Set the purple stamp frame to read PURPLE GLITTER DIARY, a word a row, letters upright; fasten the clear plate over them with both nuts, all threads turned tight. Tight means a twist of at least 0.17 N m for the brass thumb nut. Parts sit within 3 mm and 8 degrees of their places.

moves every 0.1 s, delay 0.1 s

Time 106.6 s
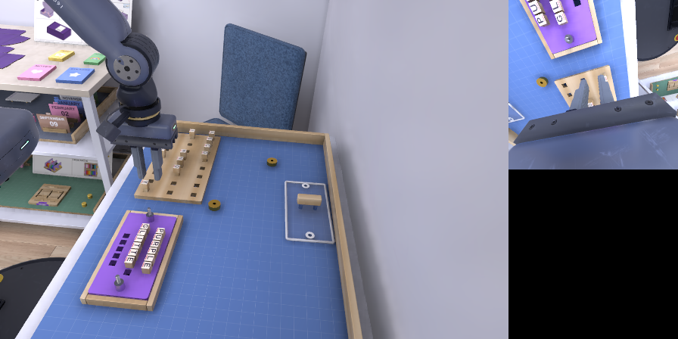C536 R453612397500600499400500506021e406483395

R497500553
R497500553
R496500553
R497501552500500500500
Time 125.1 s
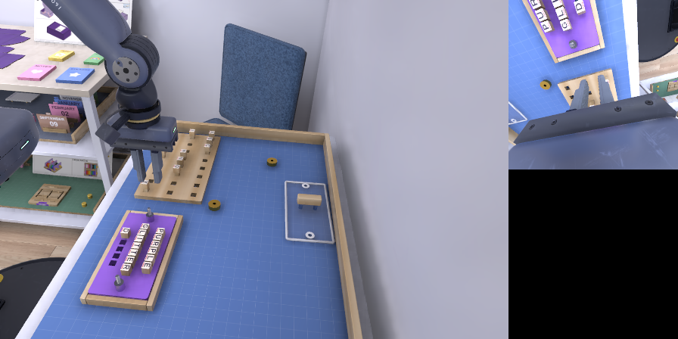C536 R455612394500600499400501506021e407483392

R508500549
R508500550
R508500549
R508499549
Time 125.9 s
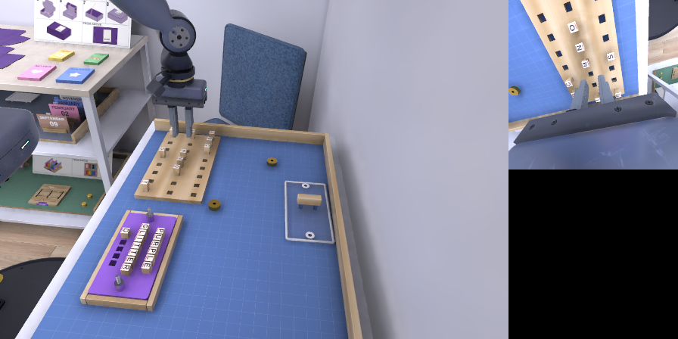C536 R463612437500600499400500506021e411491415

R505506532
R503508519
R501505507
R500501501
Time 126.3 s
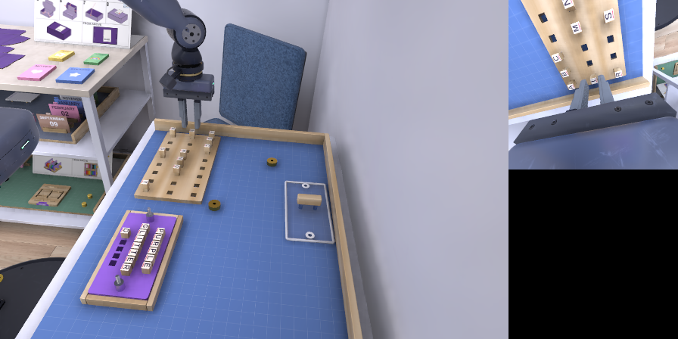C536 R465615447500600499400500506021e413495420

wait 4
R499499498
hold
R499499498
hold
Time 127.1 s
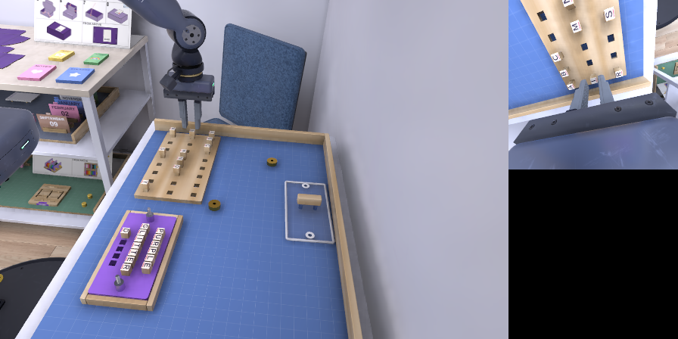C536 R465615447500600500400500506021e412495420

hold
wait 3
R499505500
R499511500500500501500
R500512500
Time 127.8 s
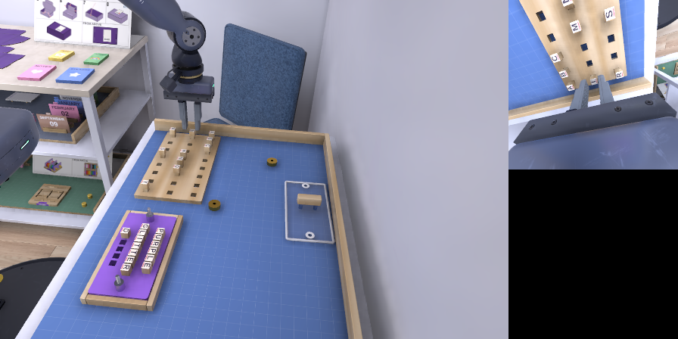C536 R465617447500600500400500506021e414497421

R500509499
R499505499
R499502499
hold
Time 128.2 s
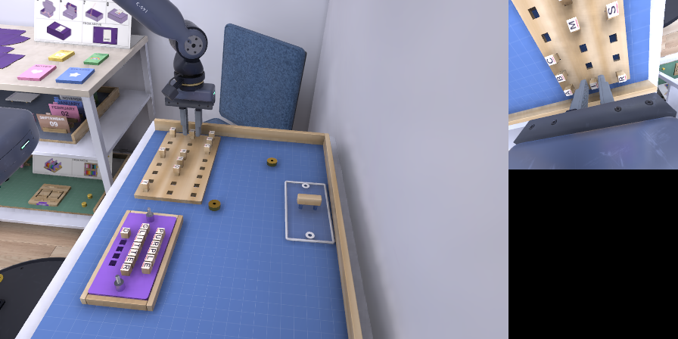C536 R465620447499600500400499506021e415498422

R499499499500500499479
hold
hold
hold
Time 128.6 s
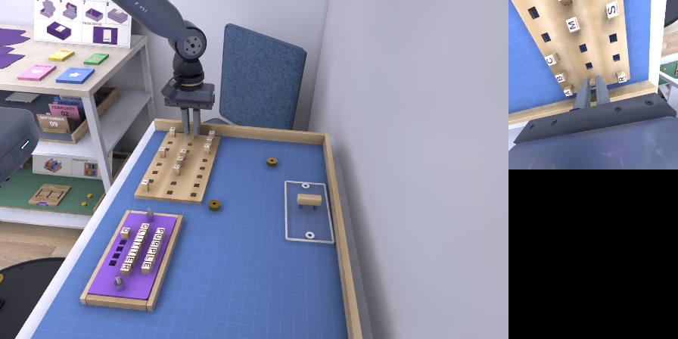C536 R465620447500600499400500506012e415498422

R499498499
R499490499
R499480497
R498470488
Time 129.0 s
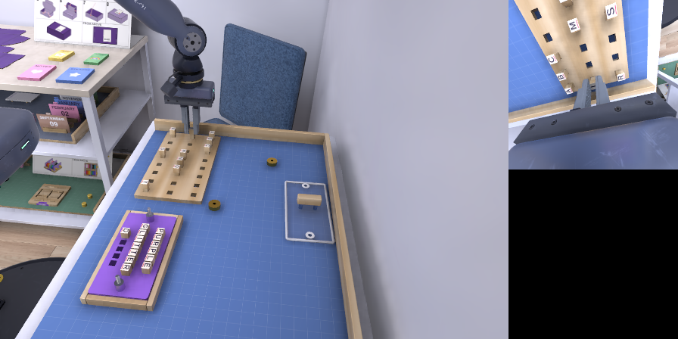C536 R465616447500600499400500506012e413496421

R495466475
R492475460
R491488450
R490496446
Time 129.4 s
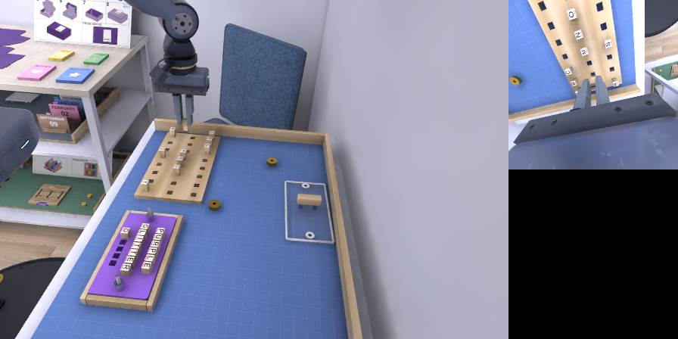C536 R462606431500600500400500506012e407486410

R490499445
R490500444
R490499444
R490499445
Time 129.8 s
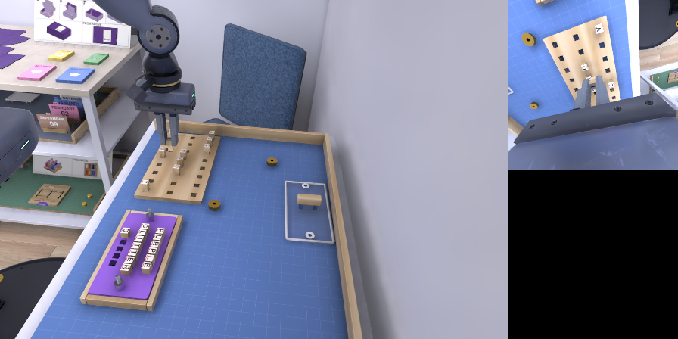C536 R458606408500600500400500506012e404482398

R490499445
R490499445
R490499445
R490499446
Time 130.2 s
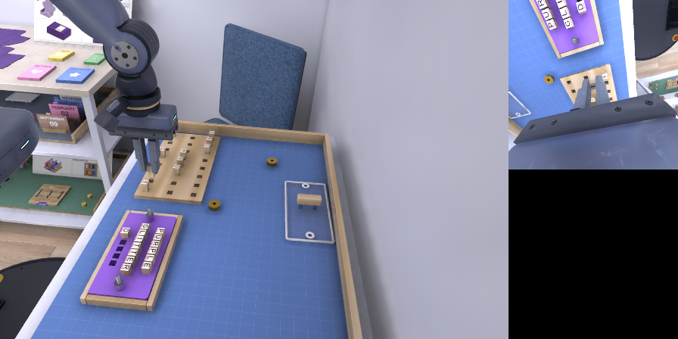C536 R453606384500600500400500506012e402480387

R490500445
R491503447500501500500
R492507452
R494511465
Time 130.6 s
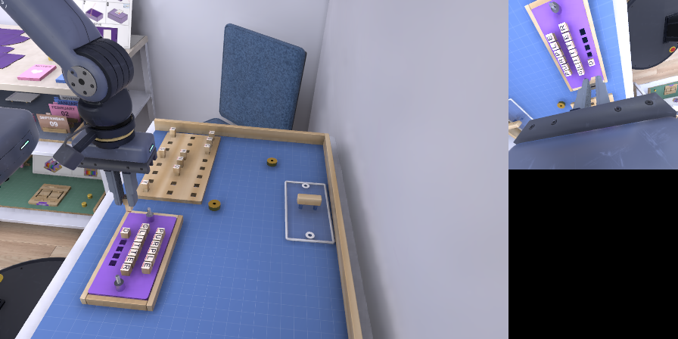C536 R449607361500600500400500507012e401480375

R496514481
R498509492
R500503498
hold
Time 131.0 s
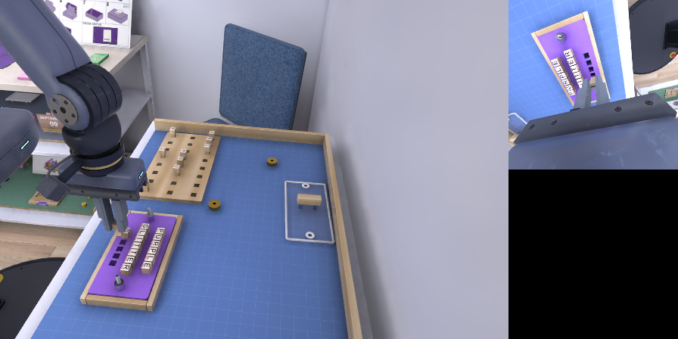C536 R448611356500600500400500507012e403483371

hold
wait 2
R499500501
hold
hold
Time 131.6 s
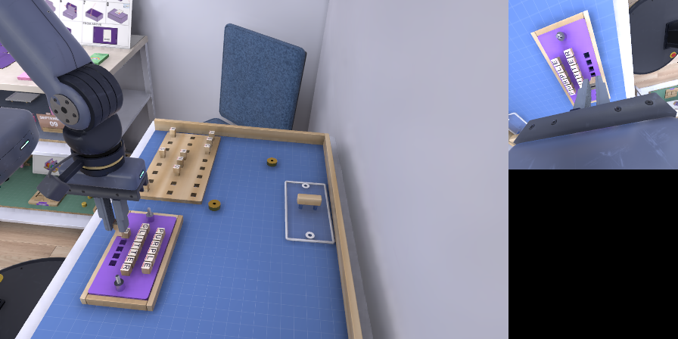C536 R448611356500600500400500507012e403483372

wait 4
R500505500
R500511499
R500512499
R499510500
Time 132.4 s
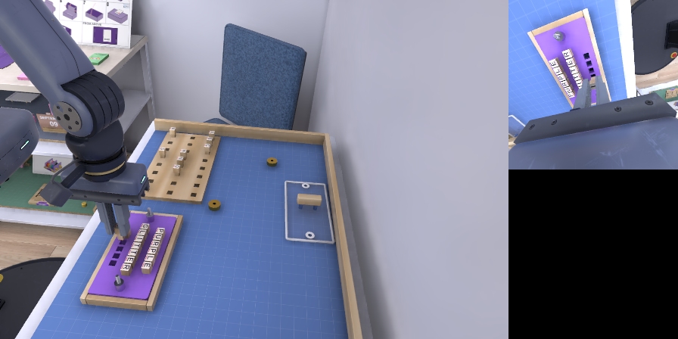C536 R448615356500600500400500507012e406485371

R499510500
R499511500
R499509500
R499506500
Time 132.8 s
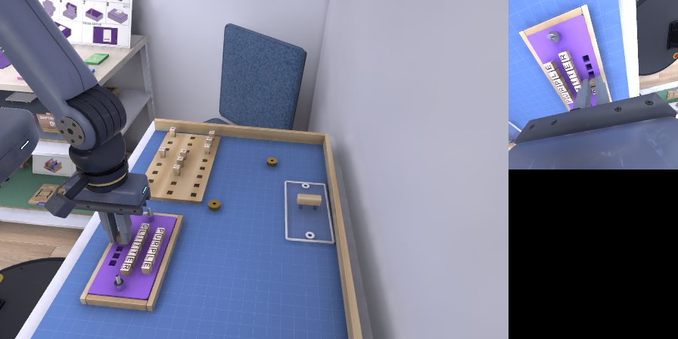C536 R448620356500600500400500507012e409487370

hold
hold
hold
R499500500500499500510
R499500500500499500509
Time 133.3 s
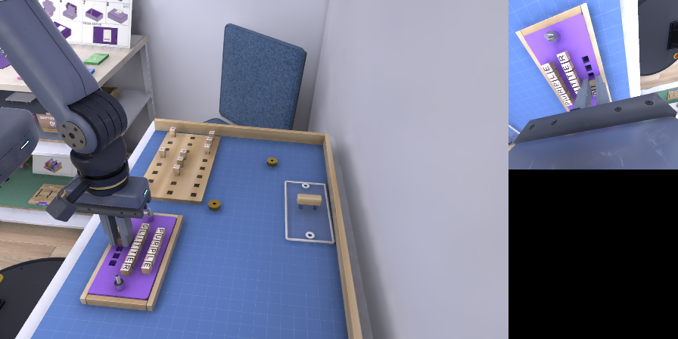C536 R448620356500600500400500506012e409488369

hold
hold
R500495500
R500486502
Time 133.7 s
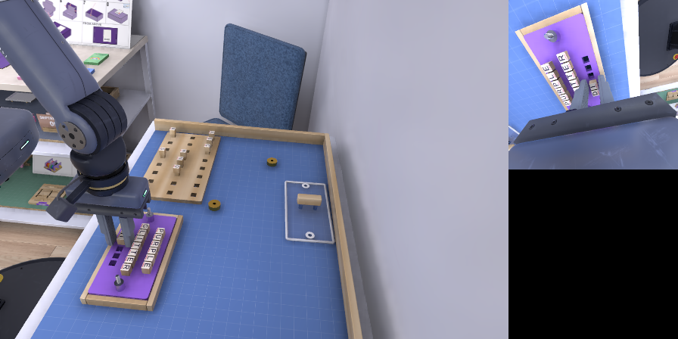C536 R448620356500600500400500506021e409487370

R503480512
R508479527
R512484541
R514492548
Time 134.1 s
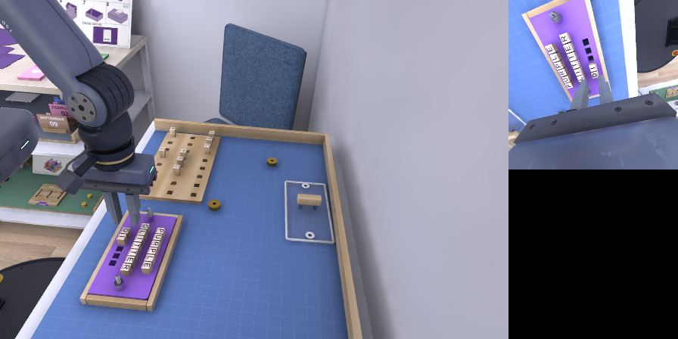C536 R452612367500600499400500506021e405483377

R515498551
R515500551
R515500551500500500500
R515500551
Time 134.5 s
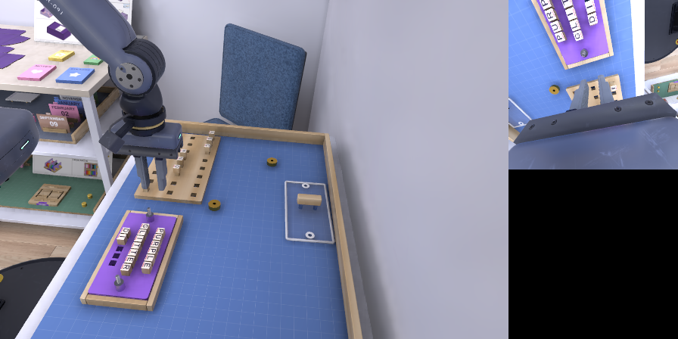C536 R459612389500600499400500506021e409485389

R516500551
R516500551
R515500551
R515499551
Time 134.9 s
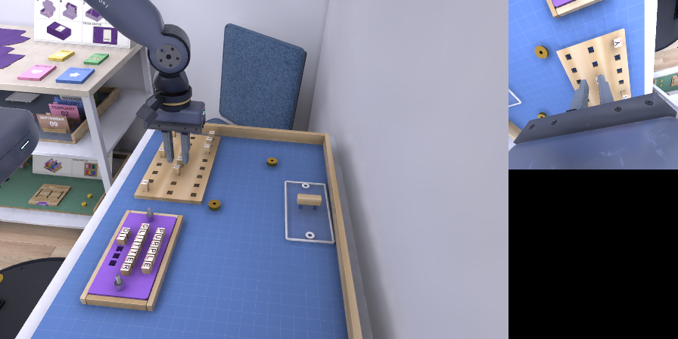C536 R466612411500600499400500506021e412489401

R515499550
R515500550
R514501549
R514502547
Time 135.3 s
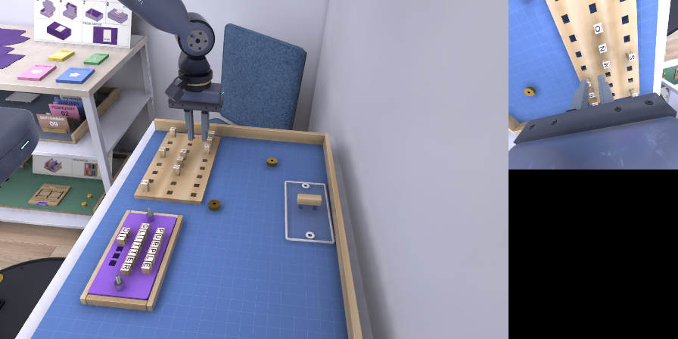C536 R473612434500600499400500506021e416495413

R512504540
R507507527
R503507514
R501504504
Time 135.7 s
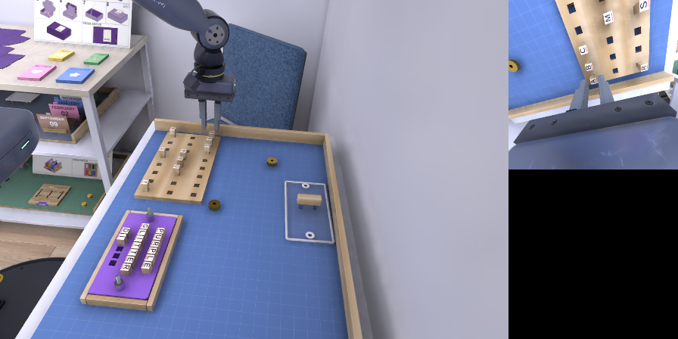C536 R477615447500600499400500506021e419501420

hold
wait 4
R499498498
hold
hold
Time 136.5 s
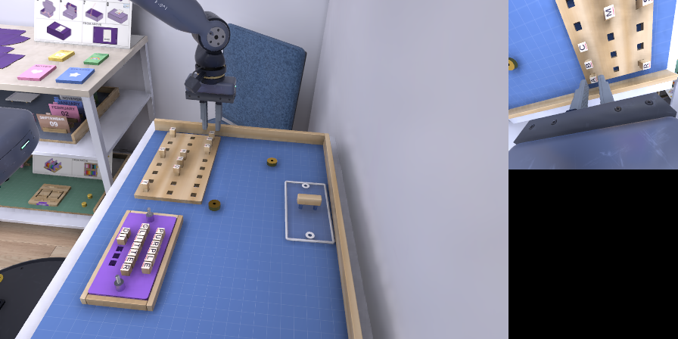C536 R477615447500600499400500506021e419501420

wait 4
R499505499
R499511499
R499512499
R499510499
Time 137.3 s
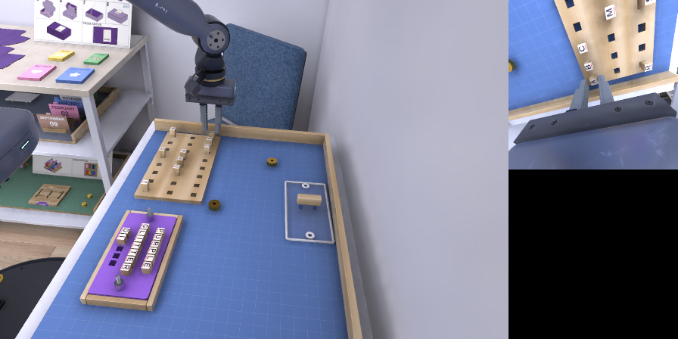C536 R477618447500600499400500506021e420503420

R499505499
hold
hold
R499499499500500500479
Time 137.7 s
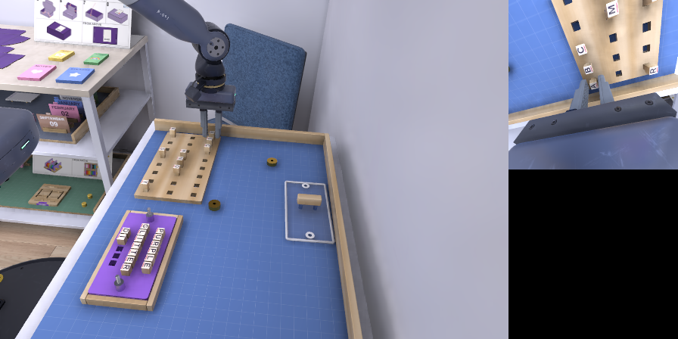C536 R477620446500600499400500506021e421504421

hold
hold
hold
R499495499
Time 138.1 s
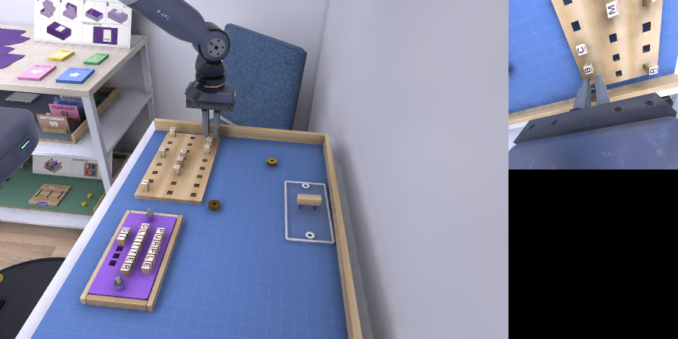C536 R477620446500600499400500506012e421504421

R499486499
R498476494
R495467485
R491469472
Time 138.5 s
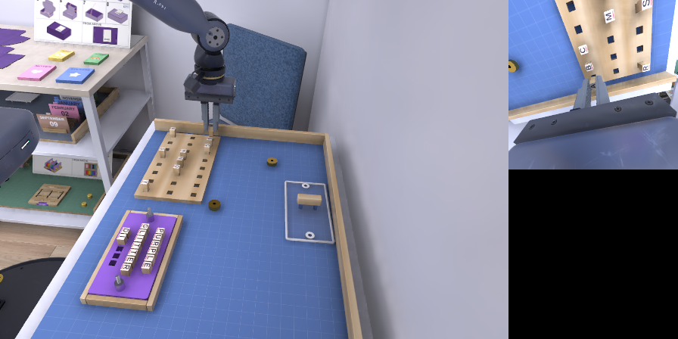C536 R477611444500600499400500506012e417498418

R487481459
R485492451
R484497449
R484499449
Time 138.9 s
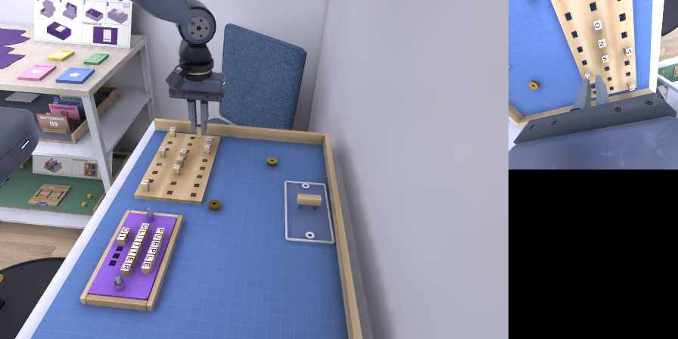C536 R470606424500600500400500506012e412489407

R484499449
R484499449
R484499449
R484499449
